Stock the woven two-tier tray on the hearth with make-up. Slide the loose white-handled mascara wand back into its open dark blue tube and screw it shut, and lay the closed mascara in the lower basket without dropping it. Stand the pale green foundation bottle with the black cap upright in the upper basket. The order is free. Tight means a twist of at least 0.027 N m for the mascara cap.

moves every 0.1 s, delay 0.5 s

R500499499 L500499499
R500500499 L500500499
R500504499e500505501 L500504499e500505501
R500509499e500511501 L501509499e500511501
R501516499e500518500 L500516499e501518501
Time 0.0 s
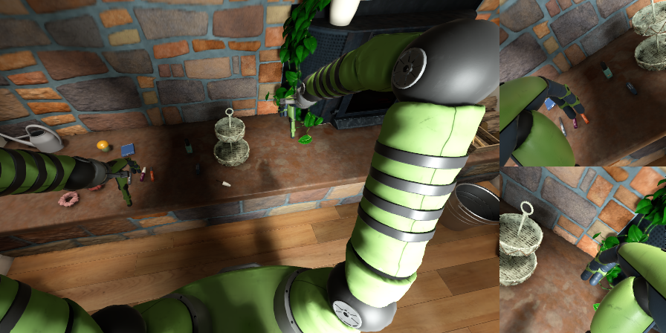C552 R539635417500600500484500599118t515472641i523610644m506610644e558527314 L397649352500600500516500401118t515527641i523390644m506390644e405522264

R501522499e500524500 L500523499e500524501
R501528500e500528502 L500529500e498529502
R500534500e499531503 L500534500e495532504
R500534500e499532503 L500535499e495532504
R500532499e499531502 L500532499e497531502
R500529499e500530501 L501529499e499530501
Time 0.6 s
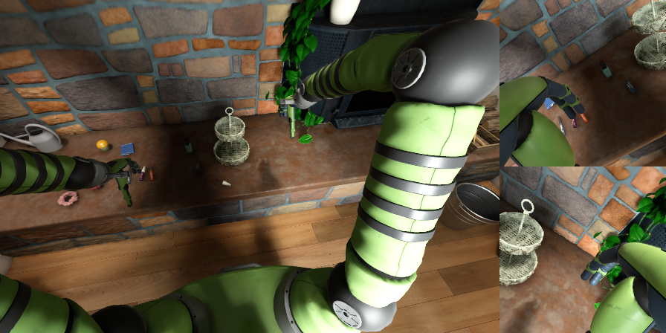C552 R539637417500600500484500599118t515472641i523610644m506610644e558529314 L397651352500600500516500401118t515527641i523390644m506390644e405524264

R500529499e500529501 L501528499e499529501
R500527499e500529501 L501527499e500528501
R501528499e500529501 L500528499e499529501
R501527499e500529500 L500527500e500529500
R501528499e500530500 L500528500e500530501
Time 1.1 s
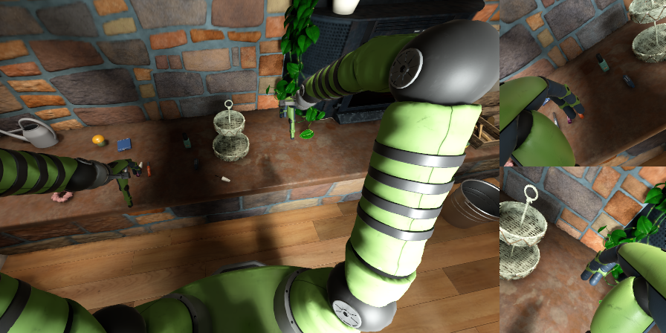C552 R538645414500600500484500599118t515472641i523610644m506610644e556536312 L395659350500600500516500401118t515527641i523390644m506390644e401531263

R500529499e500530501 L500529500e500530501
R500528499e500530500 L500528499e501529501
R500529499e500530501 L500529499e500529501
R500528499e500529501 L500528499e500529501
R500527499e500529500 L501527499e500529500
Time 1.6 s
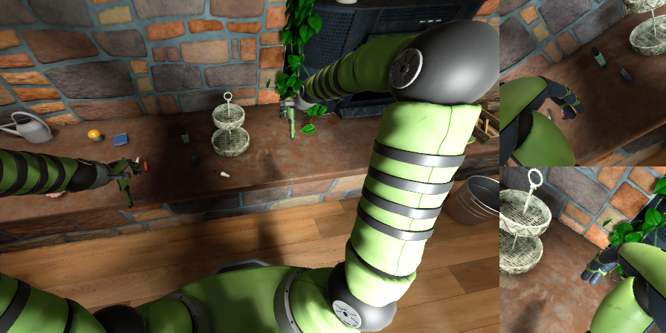C552 R542643413500600500483500599118t515472641i523610644m506610644e561534311 L400657347500600500517500401118t515527641i523390644m506390644e407530260

R500527499e500529500 L501527499e501529500
R500528499e500529500 L500528499e500529500
R501528500e500529501 L500528499e500529501
R500528500e500529501 L500528500e500529501
R500527500e500529500 L501527500e501529500
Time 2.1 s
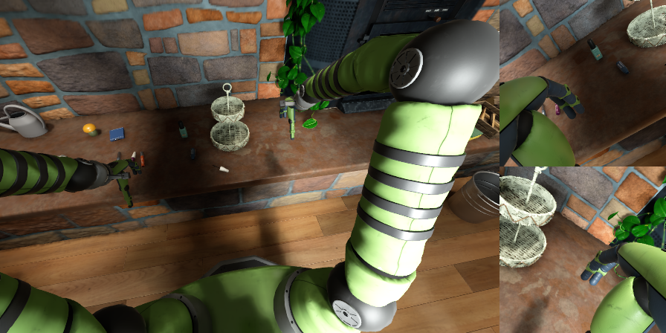C552 R540645413500600500484500599118t515472641i523610644m506610644e559536310 L398658347500600500516500401118t515527641i523390644m506390644e405531261

R500527499e500529500 L501528500e501529500
R500526499e500529499 L500526499e502529499
R501522499e500528497 L500523499e505527497
R500517499e500522498 L500517499e506521497
R501510500e500515498 L500510500e504514498
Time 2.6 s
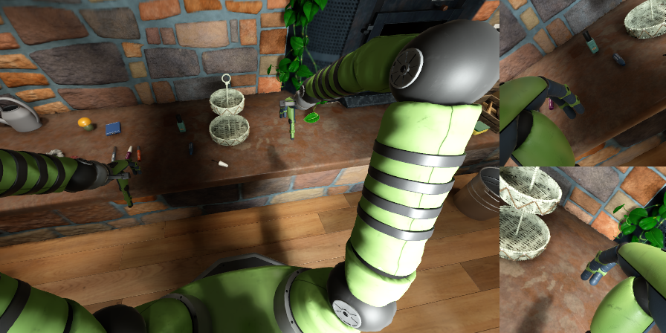C552 R539642415500600500484500599118t515472641i523610644m506610644e558533313 L396656349500600500516500401118t515527641i523390644m506390644e403528263

Le502506500
hold
R500500499
hold
hold
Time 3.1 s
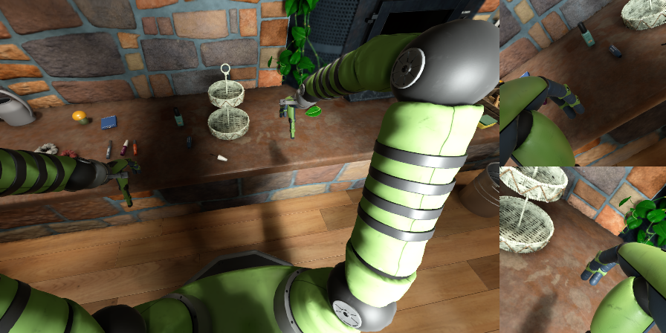C552 R535642415500600500483500599118t515472641i523610644m506610644e555534312 L393656349500600500517500401118t515527641i523390644m506390644e402529261

hold
L500500506501499498500t500497501i500503500m500503500
L499501513503498496500t500492502i500509500m500509500
L498501520504496494500t500490502i500512500m500512500
L498501524505495493500t500491503i500512500m500512500
L498500528505495492500t500490501i500512500m500512500
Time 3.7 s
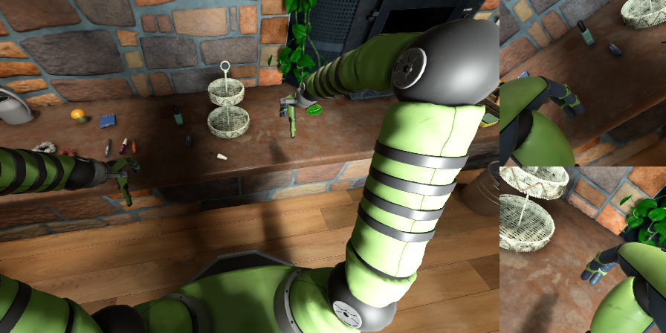C552 R538643417500600500484500599118t515472641i523610644m506610644e557534314 L396656352500600500516500401118t515527641i523390644m506390644e404529264

L498501530505495491500t500491500i500512500m500512500e481512516
L498502531505495491500i500512500m500512500
L497503538507494489500t500496499i500512500m500512500
L497504548509492487500t500497497i500506500m500510500
L495505559510490484500t500492500i500505500m500505500
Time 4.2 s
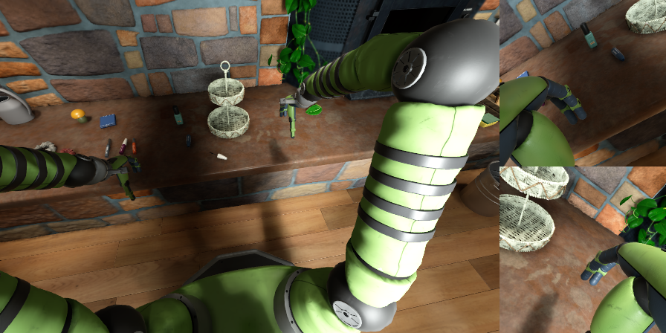C552 R538643417500600500484500599118t515472641i523610644m506610644e557534314 L396657358506600504520502402097t515516644i523405644m506404644e399532268

L495506566511488481500t500490502i500504500m500503500e457539533
L495507569512488480500t500488502i500503500
L495508570512488480500t500501500
L495508570512488480500t500494501i500506499m500503499
L495509570512488481500t500498500i500501500m501500500
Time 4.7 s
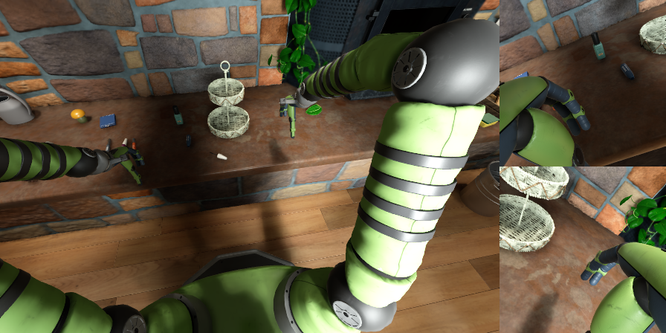C552 R538642417500600500484500599118t515472641i523610644m506610644e557534314 L395658373519597512528507404071t515508643i523421644m506423644e388540276

L495509570512487481500t500496500i500499500m500499500
L496509570512487481500t500498500i500499500m500500501
L496509570512487480500i500499500m500499500
L497510570513488480500i500499500
L497510570513488480500
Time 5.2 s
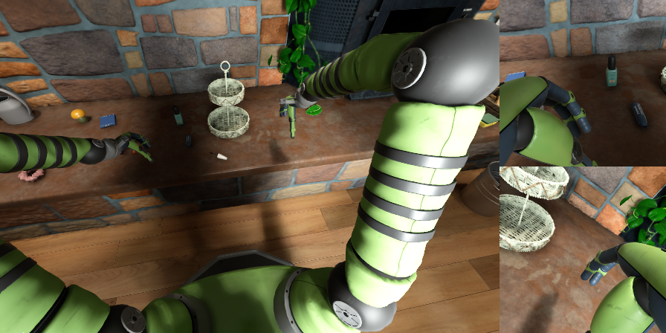C552 R538643417500600500484500599118t515472641i523610644m506610644e557534314 L395661401540587530545510411056t515498646i523428643m506426643e373558289

L497511570512488481500
L498510568512488481500
L499510565511488482500
L500509558510489484500
L500507548508491487500
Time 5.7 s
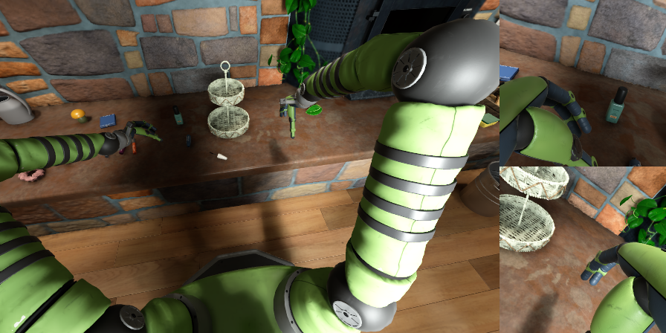C552 R539643417500600500484500599118t515472641i523610644m506610644e557534314 L394664430554568550561508422055t515495646i523425644m506424644e363583303

L501505534506494491500
hold
hold
hold
hold
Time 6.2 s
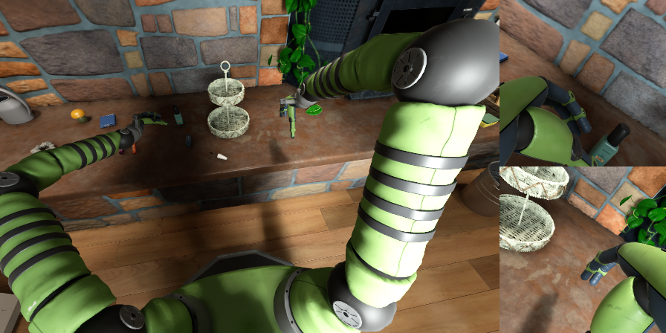C552 R539643417500600500484500599118t515472641i523610644m506610644e558534314 L393666456559545567574502433055t515495646i523425644m506424644e365609315

hold
hold
hold
L502498499
hold
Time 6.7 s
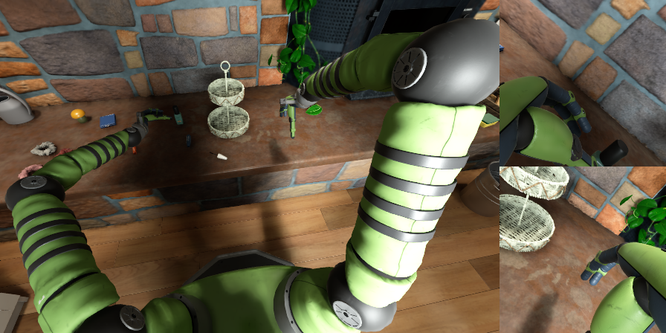C552 R539643417500600500484500599118t515472641i523610644m506610644e558534313 L393667463559539571577500436055t515495646i523425644m506424644e367615318

hold
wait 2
L506498508
L513498517t500497500i500502500m500503500
L520500526t500495501i500503500m500502500
L523503530t499498500i500501500
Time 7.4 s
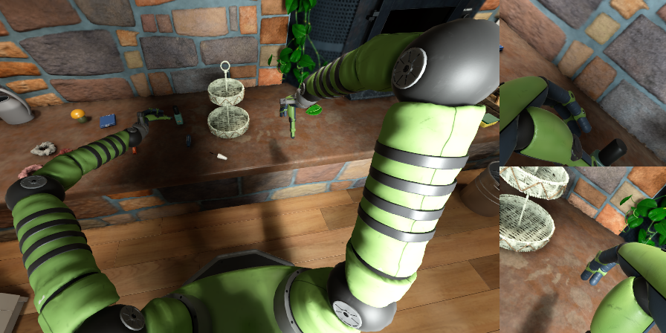C552 R539643417500600500484500599118t515472641i523610644m506610644e557534314 L393667463559539571577500436055t515495646i523425644m506424644e367615318

L522505528
L519506523t500501500
L513505515
hold
hold
hold
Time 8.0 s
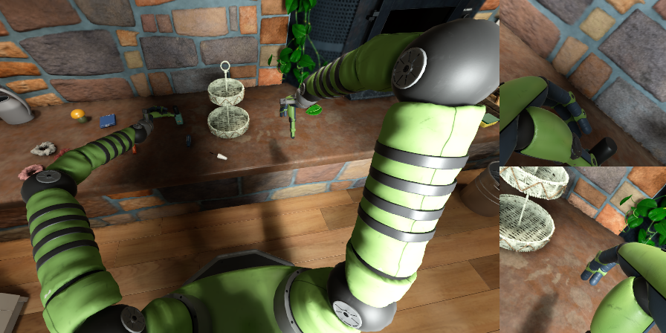C552 R538643417500600500484500599118t515472641i523610644m506610644e557534314 L400668471559539570577500436050t515492646i523427644m506426643e376617326

hold
Lt500498500i500502500m500503500
Lt500496500i500505500m500505500
Lt500496500
Lt500495500i500505500m500505500
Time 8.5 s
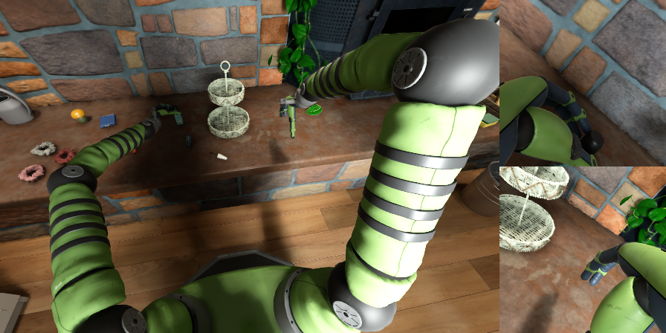C552 R539643417500600500484500599118t515472641i523610644m506610644e557534313 L403669475559539571577500436050t515492646i523426644m506426643e381619329

Lt500495500i500505500m500505500
Lt500495500i500505500m500505500
Lt500495500i500505500m500505500
Lt500495500i500505500m500505500
Lt499495500i500505500m500505500
Lt499495500i500505500m499500500
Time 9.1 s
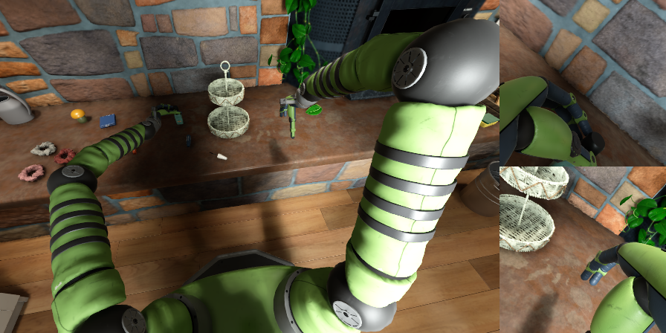C552 R539643417500600500484500599118t515472641i523610644m506610644e557534313 L403669475559539571577500436038t515486646i523432644m506432644e380619329

Lt500497500i500502499m500501499
Lt501489500i499505497m500504498
Lt501482500i498510496m500507498
Lt502480500i498512496m500507498
L500496500t502480500i498513496m500508498
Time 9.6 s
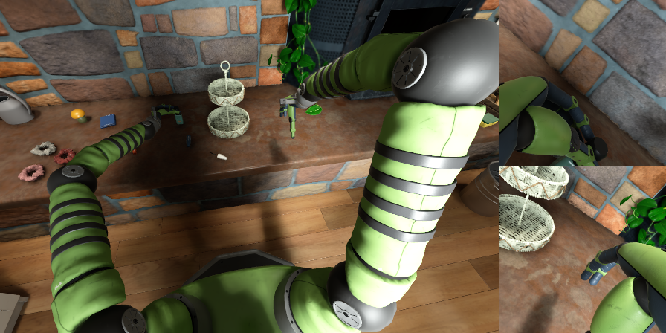C552 R539643417500600500484500599118t515472641i523610644m506610644e557534313 L403669475559539571577500436025t515479647i523440644m506439644e380619329

L500487500m500508497
L501474499
L504456496499504503500t502481499
L509444493498508506500
L517436491497512508500
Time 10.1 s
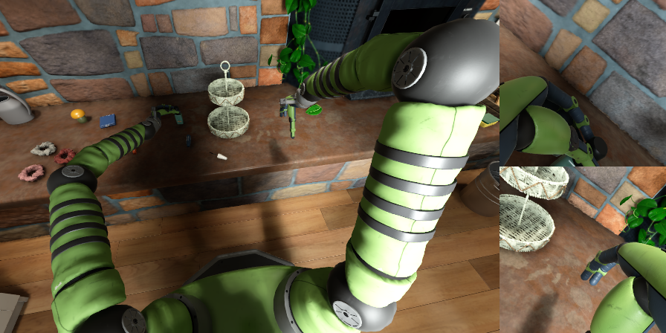C552 R539643417500600500484500599118t515472641i523610644m506610644e557534313 L403669475559539571577500436021t515475647i523440644m506439644e380619329

L524435489496514507500
L530436489496515506500
L535438489497515504500
L539440490498515502500
L542442490499514499500
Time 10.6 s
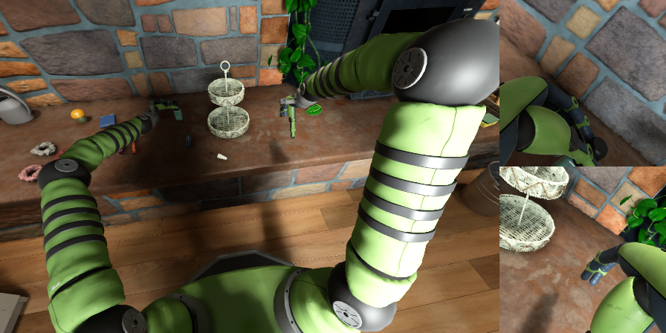C552 R539643417500600500484500599118t515472641i523610644m506610644e558534313 L405657474561542568574502432021t515476647i523441644m506439644e382605328

L545445491499514497500
L548447491500513496500
L550450492501513495500
L551452493502512494500
L551459495502510494500
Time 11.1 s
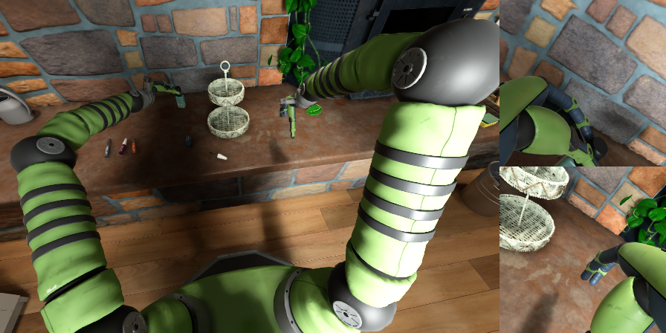C552 R538643417500600500484500599118t515472641i523610644m506610644e557534313 L417634470570548553559503419020t515476647i523440644m506440643e388586326

L550466498502508494500
L548479504502506496500
L547490509
L541500511
L534502511
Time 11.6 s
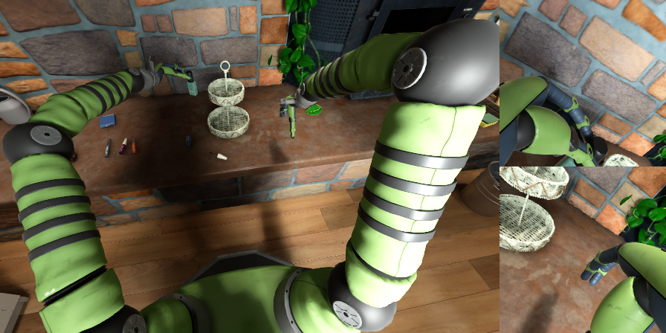C552 R538643417500600500484500599118t515472641i523610644m506610644e557534313 L437614466581544540544500410020t515476647i523440644m506440643e394579326

L522502507
hold
hold
hold
Lt503481499i498513495m499506498
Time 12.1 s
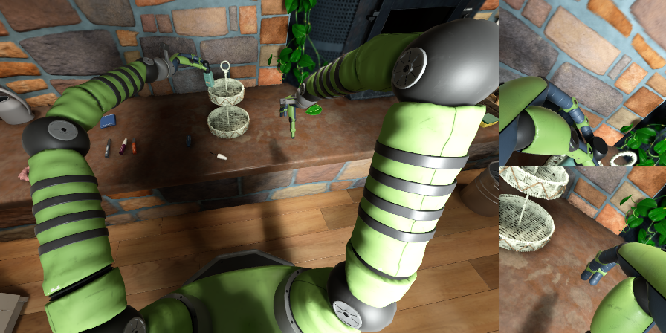C552 R538643417500600500484500599118t515472641i523610644m506610644e557534313 L455608468585539535538500408020t515476647i523440644m506440643e403580331

hold
L501502500
L501508502
L502516504
L502523504
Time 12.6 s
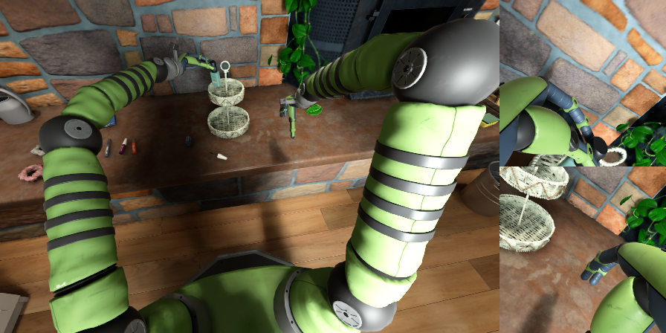C552 R538643417500600500484500599118t515472641i523610644m506610644e557534313 L459609469585539535538500408020t515476647i523440644m506440643e405580332

L502526502
L501527501
L501523500
hold
hold
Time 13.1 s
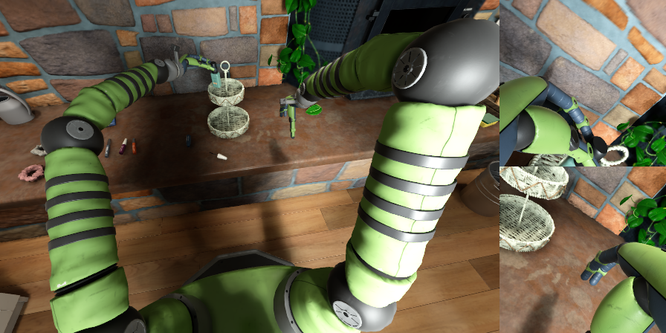C552 R538643417500600500484500599118t515472641i523610644m506610644e557534313 L459612470585539535538500408020t515476647i523440644m506440643e405583333

hold
hold
L500499499
L500501499
L500504499
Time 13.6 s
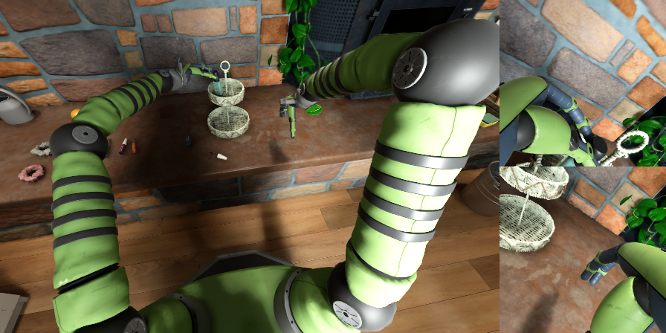C552 R538643417500600500484500599118t515472641i523610644m506610644e557534313 L460621471585539535538500408020t515476647i523440644m506440643e403588334

L500506499
L500507499
L500506499
L500498499
hold
hold
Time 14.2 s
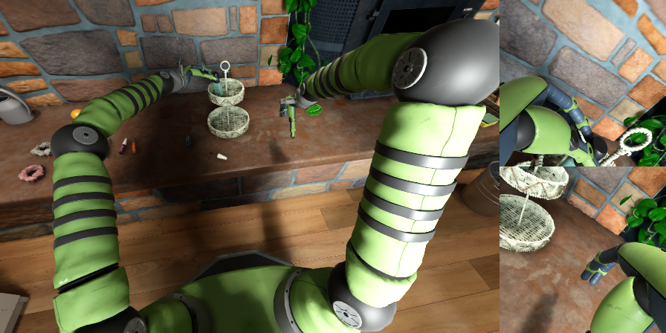C552 R538643417500600500484500599118t515472641i523610644m506610644e557534313 L460622471585539535539500408020t515476647i523440644m506441643e403589335

hold
L500498499t500481500m500505499
hold
R498500499t500505502i500495500m500494500 Lt500491500i499507498m500502499
R495501499500501500500t500511502i500489500m500489500 Lt501500500i501500500m500500499
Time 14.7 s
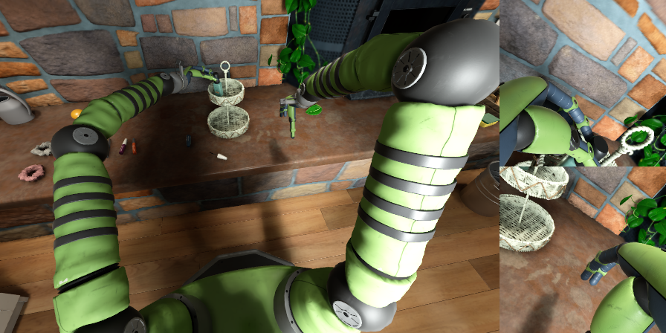C552 R538643417500600500484500599118t515472641i523610644m506610644e557534314 L460622471585539536538500408020t516476647i523440644m505441643e403589335

R492503498500502500500t500512502i500488500m500488500 Lt501501500i500499500m500499500
R489504498500503500500t500508503i500488500m500488500 Lt501501500i500498500m500498500
R486506498500503500500t500510500i500488500m500488500 Lt500502500i499498500m500497500
R483507498500503500500t500508499i500488500m500488500 Lt500503500i500498500m500497500
R481509497500504500500t500504498i500488500m500488500 Lt500509499i500493499m500492500
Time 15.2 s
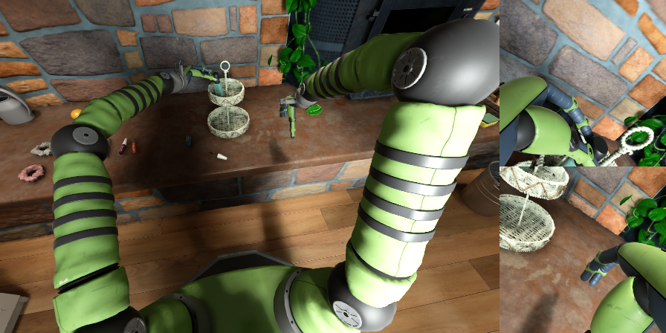C552 R538643417500600500484500599112t515478643i523604644m506604644e557534314 L460622471585539535538500408022t515477647i523440644m505440643e403589335

R480509497500504500500t500505500i500488500m500488500 L500499500t500512499i500490499m500490500
R478510497500505500500t500508499i500488500m500488500 L494495498t499509499
R477510498501505500500t500509500i500495500m500495500 L484489494i500497500
R476511498501505500500t500507501i500496500m500496500 L472481489m501499500
R475512498500505500500t500510501 L462476485501501500500
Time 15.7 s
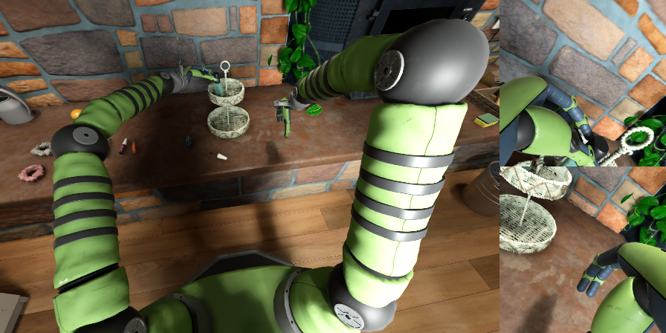C552 R533645416500600500488500599080t515490646i523584644m506584644e550535314 L460622471585539535538500408032t516482647i523435644m505435643e403589335

R475512498500505500500t500510501 L461481484502504503500
R474511498500505500500t500506501i500495499m500497499 L465493484505509508500
R475511498500505500500t500501500i500501500m501500500 L473507486507513512500
R475511498500505500500t500502500i500501500m500501500 L479517487509516515500
R475512498500505500500 L484523488510518516500
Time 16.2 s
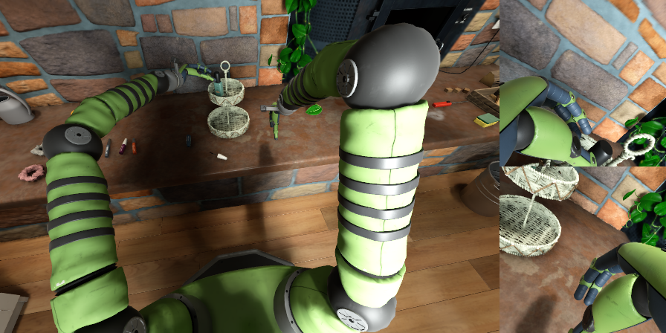C552 R524650416500600500495500600056t515502645i523573644m506573644e538536315 L454618469585539536538500408047t515489646i523428644m506427643e399586332

R475512497500505500500 L486525488510518517500
R475512497501505500500 L488526488511518517500
R475511498501505500500 L489526489510518517500
R475511498501505500500 L489525489511518517500
R475511498500505500500 L489525489510518517500
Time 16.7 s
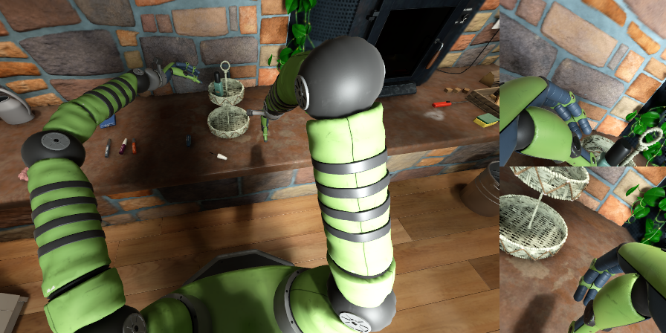C552 R514655415500600500501501600048t515509646i523572644m506572644e525540315 L442620463583549526522513403047t515489646i523428644m506427643e390590329

R476512498500505500500 L490525488510518517500
R475512498500505500500 L490525488510518517500
R476512498500505500500 L491525489511518517500
R475511498500505500500 L492524489511517517500
R476511497500505500500 L492525489511517518500
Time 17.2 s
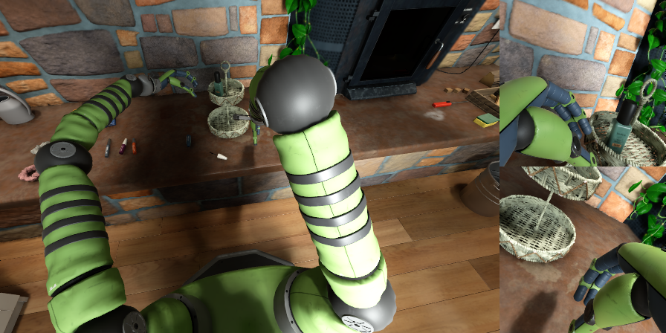C552 R504660415500600500508500600048t515509646i523572644m506573644e512545314 L437632458575564515494529405047t515490646i523428644m506427643e389600332

R475511498500505500500 L492524488510517518500
R475512498500505500500 L492524488510517518500
R476512498500505500500 L493524488510517518500
R475512498501505500500 L492524488510517518500
R476511498500505500500 L493524488510517518500
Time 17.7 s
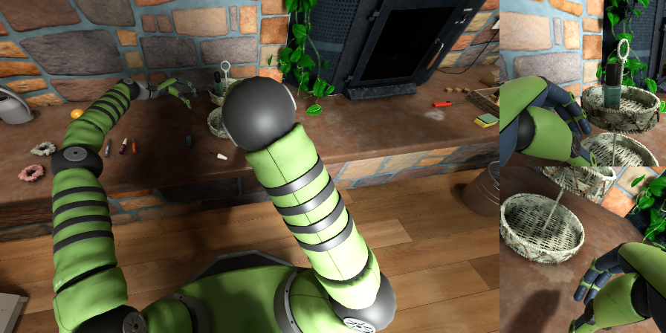C552 R494665414500600500515500599048t515509646i523572644m506573644e500551312 L432644454560580509462538416047t515490646i523428644m506427643e391606334

R475511498500505500500 L493525488510517518500
R475511498500505500500 L493524488510517518500
R475512498500505500500 L493524488510517519500
R476512498501505500500 L494524488510517519500
R477511498501504500500 L494524488510517519500
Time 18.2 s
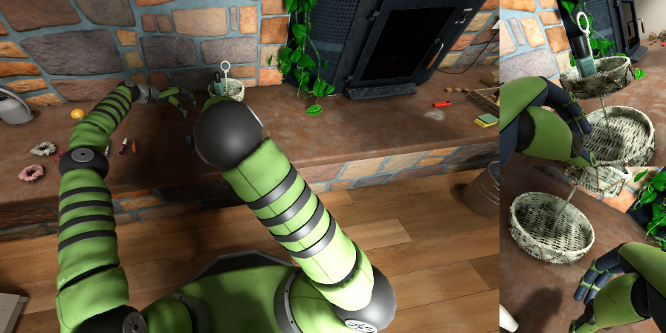C552 R485669414500600500522500598048t515509646i523572644m506573644e489559310 L428653450543590509438537431047t515490646i523428644m506427643e393608335

R479510498500504500500 L494524488510517518500
R481509498500504500500 L494523488510517518500
R484510498500504500500 L494523489510516518500
R487510498 L494524489509516518500
R491511499500502500500 L494523489509515518500
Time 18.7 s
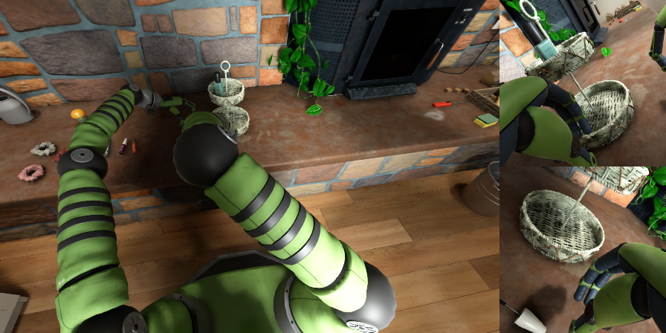C552 R475674413500600500528500596048t515509646i523572644m506573644e480568307 L424664446522596514416527452047t515490646i523428644m506427643e391608335

R494510500 L495523490508514515500
R497509500 L497524492506510512500
R499507499 L499521495503507507500
L500514497501503504500
hold
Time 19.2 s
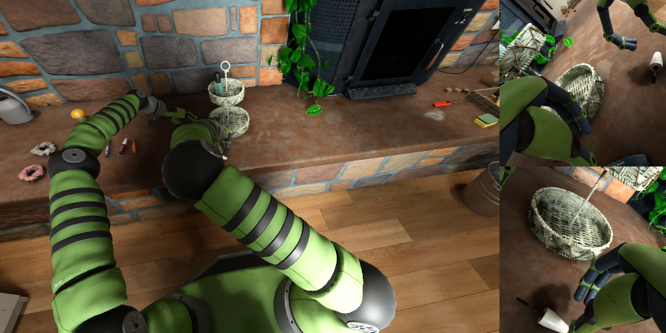C552 R469678413500600500532500595048t515509646i523572644m506573644e475574306 L421673442503597525404510475047t515490646i523428644m506427643e388605333

hold
hold
hold
hold
hold
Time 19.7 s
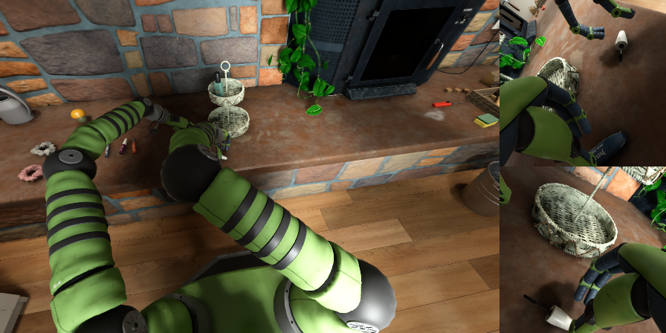C552 R468681412500600500533500594048t515509646i523572644m506573644e474576306 L419681441495595530401500484047t515490646i523428644m506427643e387606332

R501498500
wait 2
R500500500 L501500500
R499502500 L501502501
R498504501 L502504502
R498505501 L502506502
R498506502500501500500 L502506503501499500500
R497506502 L502506503
R497506502 L502506503
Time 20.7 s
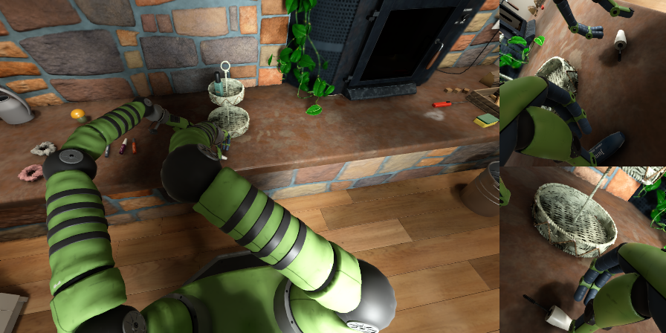C552 R468681413500600500533500594048t515509646i523572644m506573644e474576306 L419681441495595530401500484047t515489646i523428644m506427643e387606332

R497506502t500503500i500497500m500497500 L502506502t500497500i500502500m500502500
R499506501t500505500i500496500m500495500 L502506502t500498500i500501500m499500500
R499507500t500501500i500499500m500500501 L502506501t500492501i500505499m500502500
R500506500t500508501i500495499m500498499 L501506500t500499500i500500501m500499500
R500507500t499502500i500499500m500499500 L501506499t500493501i500504500m500502500
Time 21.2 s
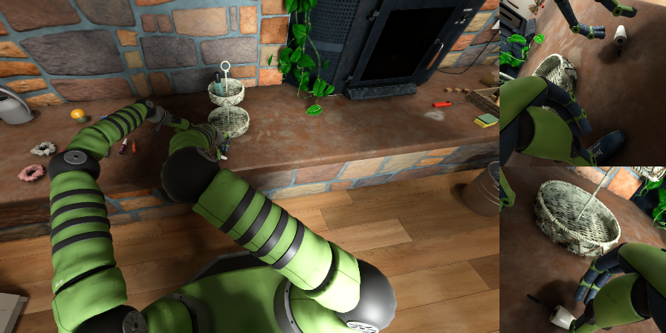C552 R467684413501600500533500594048t515509646i523572644m506573644e473579307 L420684442495595530401500483047t515489646i523428644m506427643e388608333

R501506500t500508501i500496499m500497499 L500507499t500503499i500501500m500503500
R501507500t500497500i500501501m500499501 L500507499i500501500
R501507499m500499500 L500507500
R500507499 L501507500t500502500
R500507499 L501507499
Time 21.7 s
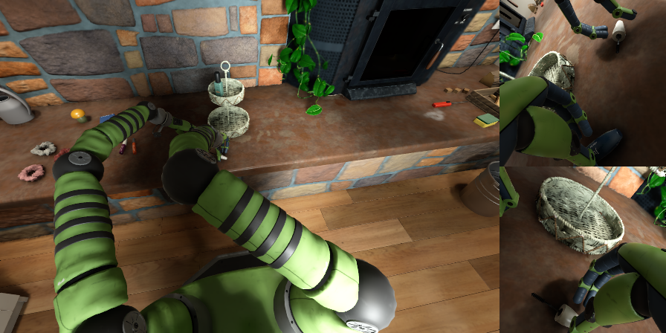C552 R466687414501600500534500594035t515517647i523566643m506569643e472581308 L420687443495595530401500483039t515484647i523431644m506428643e389610334

R500507500 L501507499
R501498500 L500498499
Rt500500499
R501496499 Li501498501
hold
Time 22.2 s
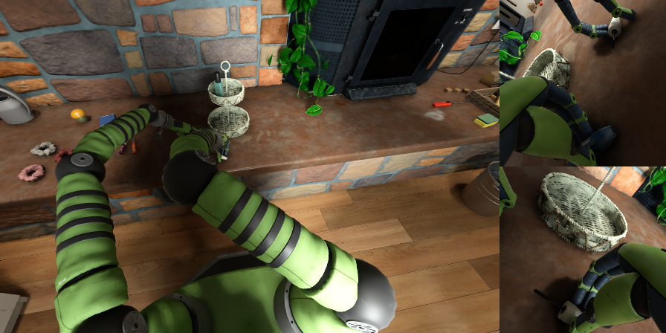C552 R466690414500600500534500594038t515515647i523567644m506567643e472583309 L420689443495595530401500483039t515486646i523433643m506432643e389612334

hold
Li500499500
Rt500498500
hold
R500498500 L501498500
